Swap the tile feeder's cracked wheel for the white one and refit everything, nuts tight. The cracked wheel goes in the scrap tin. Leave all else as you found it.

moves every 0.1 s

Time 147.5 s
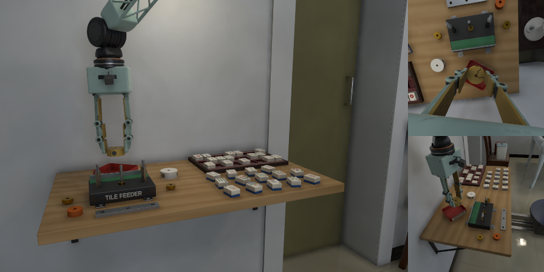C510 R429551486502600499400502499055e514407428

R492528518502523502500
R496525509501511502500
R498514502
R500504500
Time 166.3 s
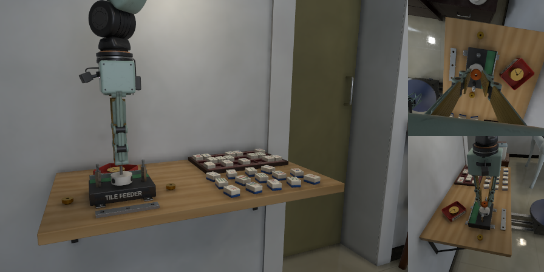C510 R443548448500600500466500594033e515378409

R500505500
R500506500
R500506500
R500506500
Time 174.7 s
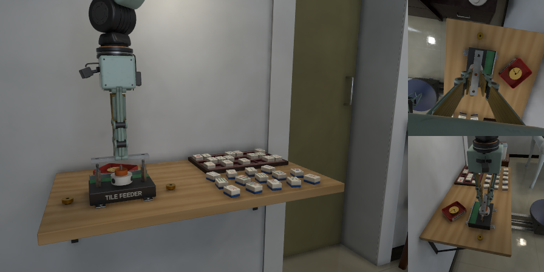C510 R443545448500600500466500594023e516376409

R499502500
R499503500
R500504500
R500505500
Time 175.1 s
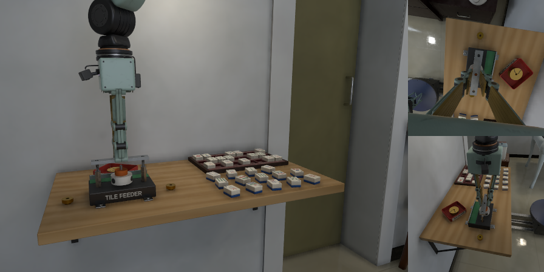C510 R443546448500600500466500594023e516377409

R500505500
R500506500
R500505500
R500506500
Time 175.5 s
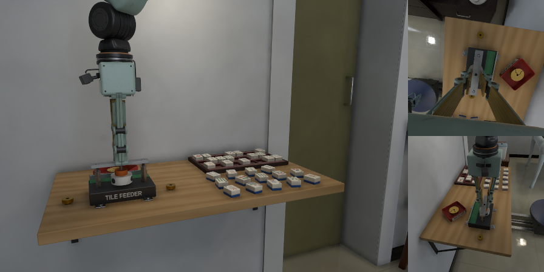C510 R443549448500600500466500594023e515379409

R500506500
R500506500
R500505500
R501504500
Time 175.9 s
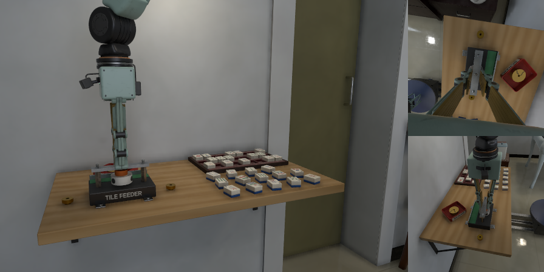C510 R443551448500600500466500594023e514380410

hold
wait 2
R500501500500500500514
hold
hold
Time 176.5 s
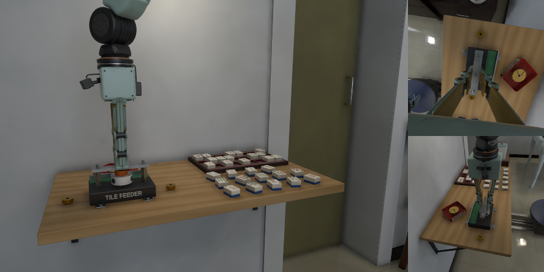C510 R443551448500600500466500594025e514381410

hold
hold
hold
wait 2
R500498500
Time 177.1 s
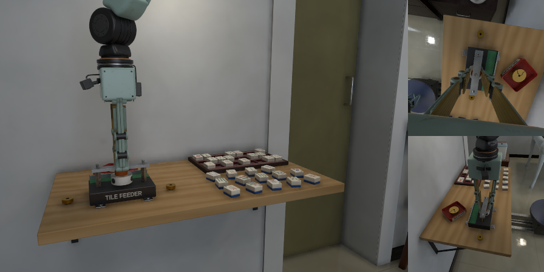C510 R443552448500600500466500594038e514381410

R500496500
R500493500
R500492500
R500489500
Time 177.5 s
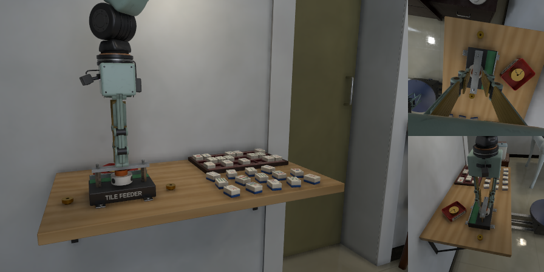C510 R443548448500600500466500594038e515379409

R500486500500498500500
R502482501500488500500
R506481503500476500500
R515486506499468499500
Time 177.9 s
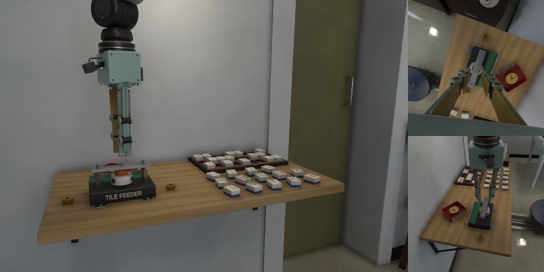C510 R445541448500600500444499583038e518373409

R524492509499464499500
R530496512500463500500
R532498512500463500500
R532499512500463499500
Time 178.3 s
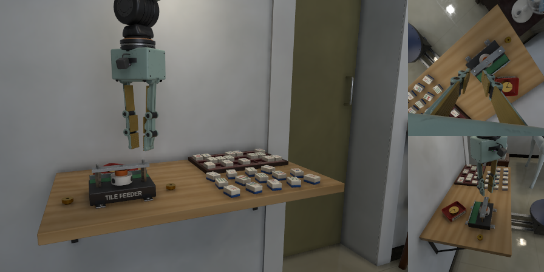C510 R458539453499600500409499540038e524366412

R532500512500463499500
R531502512500463499500
R528505511500464498500
R523511508500463498500
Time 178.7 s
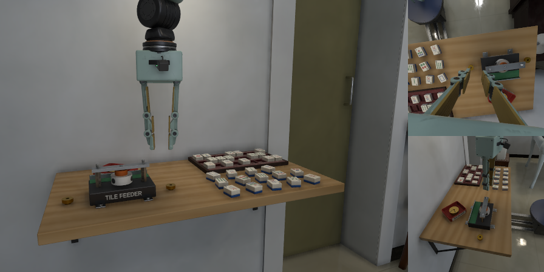C510 R471541457499600500401499485038e530362417

R518517507500463499500
R511524505500462499500
R505530502500462499500
R501533500501463499500
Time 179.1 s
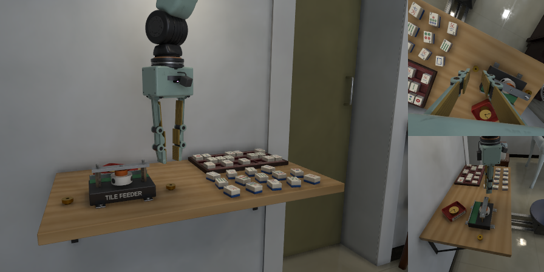C510 R475552459500600499425500434038e529368422

R501534500501464500500
R501528500501470500500
R500520501501478501500
R500511499500488501500
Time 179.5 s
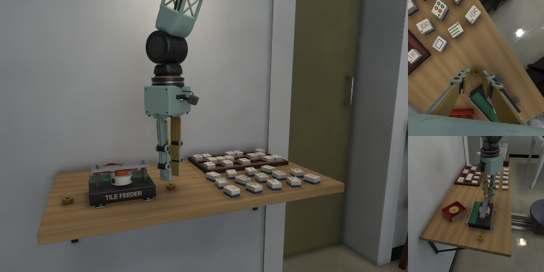C510 R475563459500600500457500410038e525377424

hold
hold
R500499500500500500500
hold
hold
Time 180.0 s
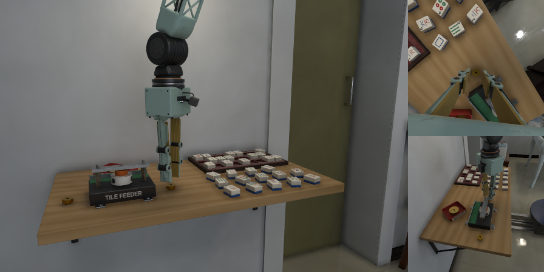C510 R475564459500600500459500409038e525378424

hold
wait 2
R500509500
R499517500501501500500
R499517500
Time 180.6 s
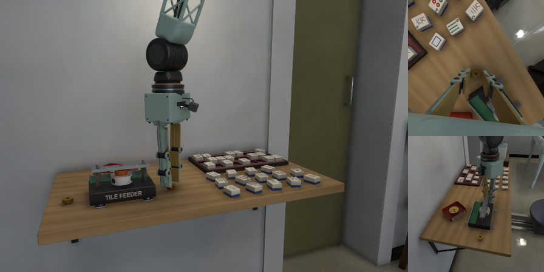C510 R475568459500600500458500409038e524380425

R500510500
R500504500
R500503500
hold
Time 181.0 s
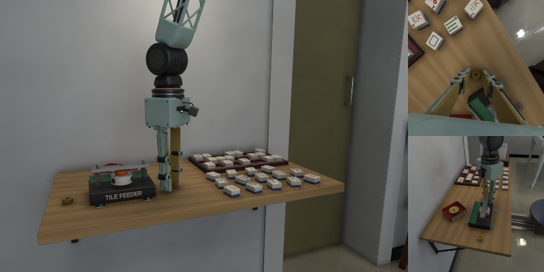C510 R475570459500600501458501409038e522383425

R500501500
R500501500500500500481
hold
hold
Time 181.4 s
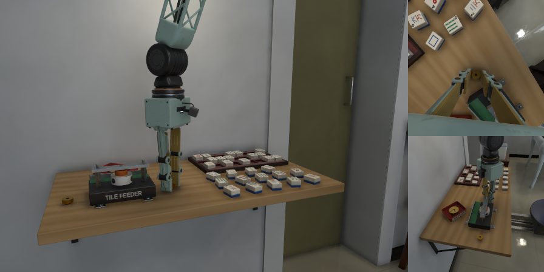C510 R475571459500600501458501409027e522383426

hold
hold
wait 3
R500498500
R500496500
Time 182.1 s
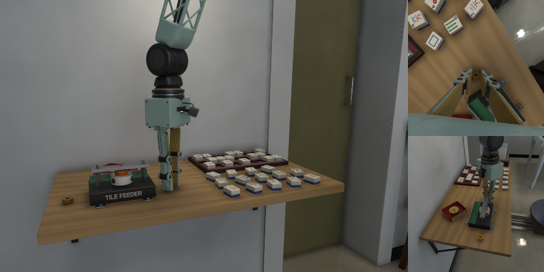C510 R475570459500600501458501409025e523383425

R500493500
R500491500500498500500
R500486500499487500500
R500481500499474500500
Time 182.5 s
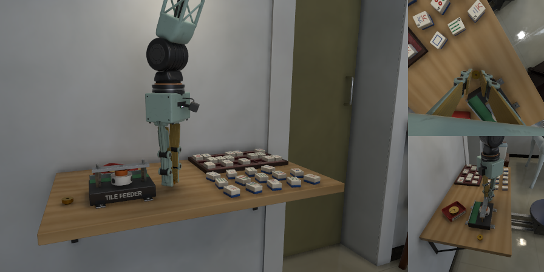C510 R475566459500600500466500406025e524379425

R500476500500466499500
R500474500500462499500
R500473500500460499500
R500473500499460500500
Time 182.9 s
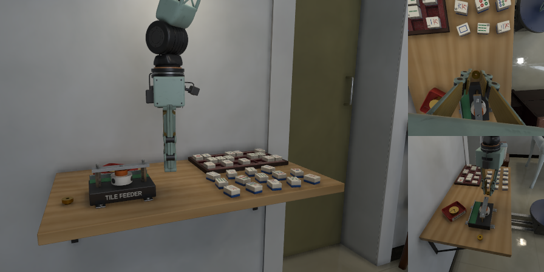C510 R475555459500600501521501402025e527371422

R500473499499460500500
R499475500500460500500
R496477499500460499500
R493481498500460499500
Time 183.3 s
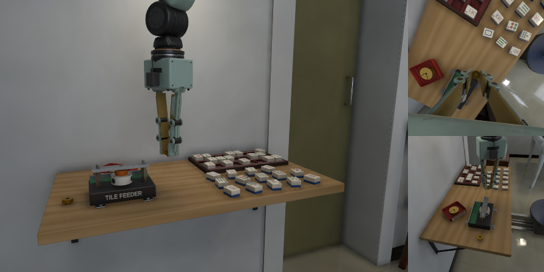C510 R475544459499600500573501432025e531363419

R488485496500460499500
R485489494500460500500
R481494492500460500500
R479496492500460500500
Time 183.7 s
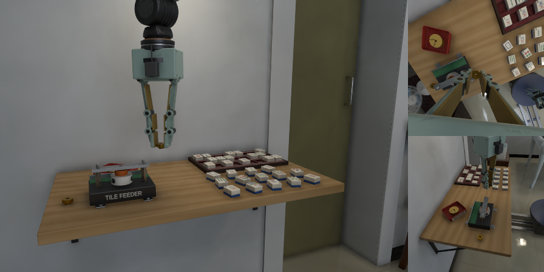C510 R468539456500600500599500487025e530362416

R477500492500460500500
R478503492500460501500
R482508493500461501500
R488512495500463501500
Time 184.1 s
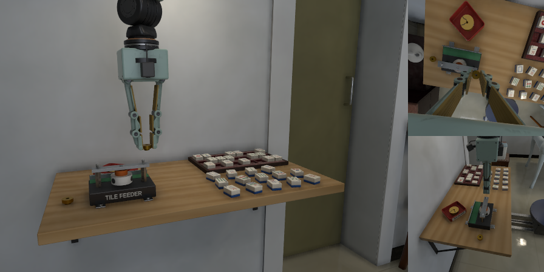C510 R459540453501600500589499546025e525367413

R493513498499471501500
R497510499499480501500
R499505500500490501500
R500502500500496501500
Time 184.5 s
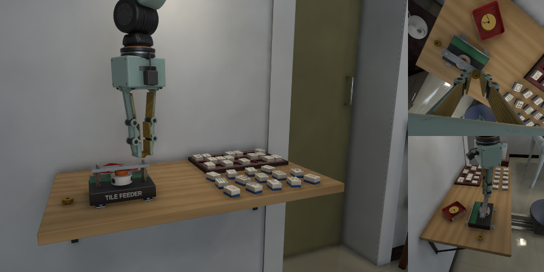C510 R457545453500600500570500572025e522370414

hold
hold
hold
R500501500
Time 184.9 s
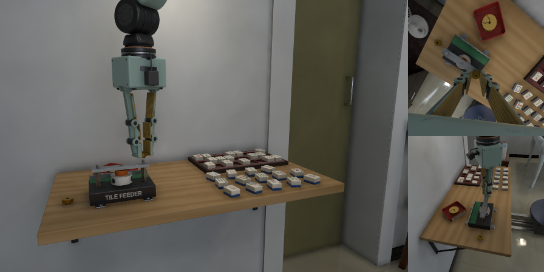C510 R457545453500600500569500572025e523370414

R500503500
R500505500
R500506500
R500506500
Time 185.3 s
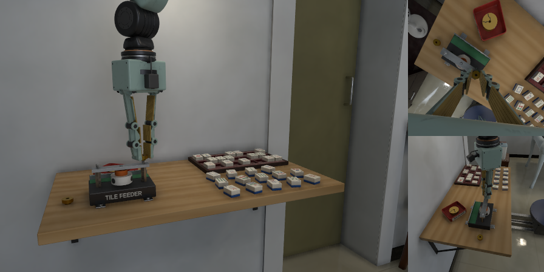C510 R457547453500600499569500572025e522371414

R500505500
R500503500
R500501500
hold
hold
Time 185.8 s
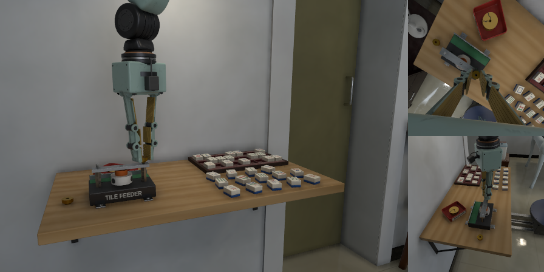C510 R457548453500600500569500572025e522372414

R500501500500518500500
R500501500501535500500
R500501500501541500500
R500501500500541500500
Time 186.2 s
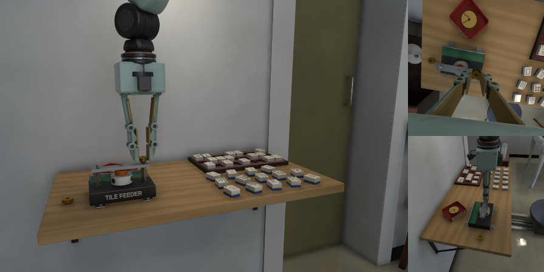C510 R457548453500600500595500532025e522372414

R500501500499540500500
R500501500500541500500
R500501500500541500500
R500501500500541500500
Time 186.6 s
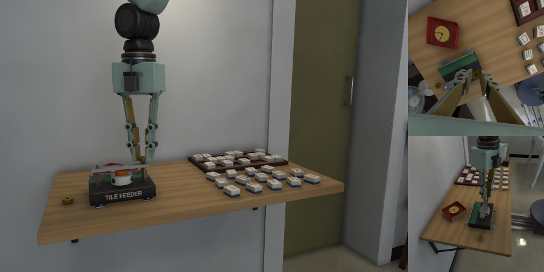C510 R457548453500600500596500471025e522372414

R500501500500540500500
R500501500500540500500
R500501500500541500500
R500501500500541500500
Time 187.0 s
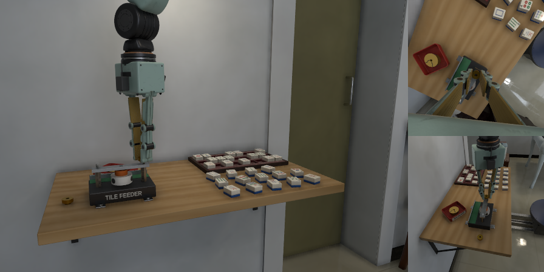C510 R457548453500600500561500421025e521372414

R500501500500540500500
R500501500500541500500
R500501500500541500500
R500501500500540500500
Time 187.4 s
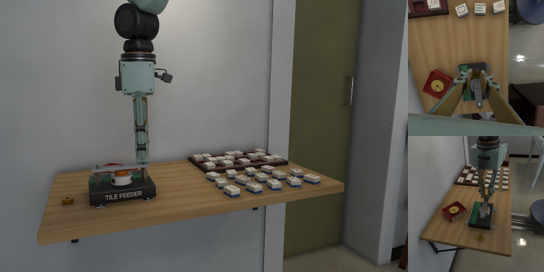C510 R457548453500600500504500400025e521372414

R500501500500540500500
R500501500500541500500
R500501500500541500500
R500501500500540500500
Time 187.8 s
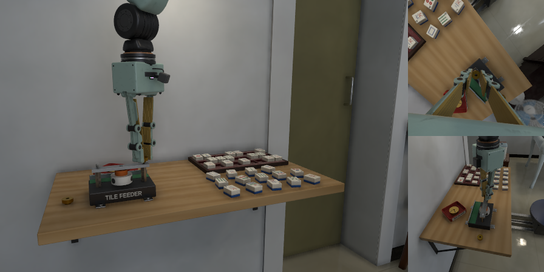C510 R457548453500600500445500416025e521372414

R500501500500540500500
R500501500500540500500
R500501500500540500500
R500501500500540500500
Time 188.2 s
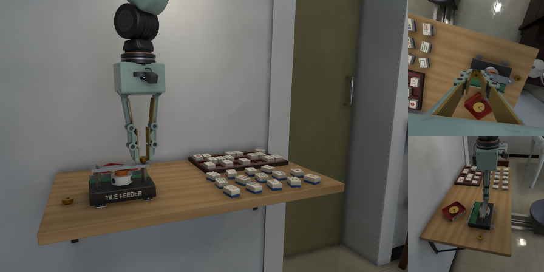C510 R457548453500600500407500463025e521372414

R500501500500541500500
R500501500500541500500
R500501500500541500500
R500501500500540500500
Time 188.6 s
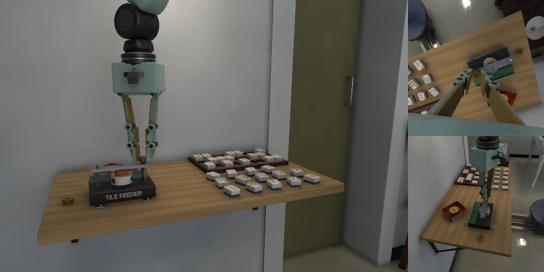C510 R457548453500600500403500524025e521372414

R500501500500540500500
R500501500500540500500
R500501500500540500500
R500501500500540500500
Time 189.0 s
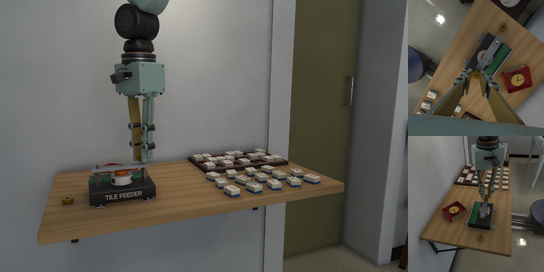C510 R457548453500600500434500575025e521372414

R500501500500541500500
R500501500500541500500
R500501500500540500500
R500501500500540500500
